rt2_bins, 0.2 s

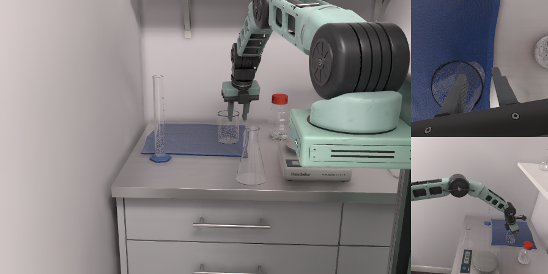R 399 -859 88, 8 -34 -94, -97 -25 1, 37. Camera 415 651 509, 5 -95 -31, -100 -6 0

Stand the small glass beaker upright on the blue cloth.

0 128 128 128 128 128 128 168
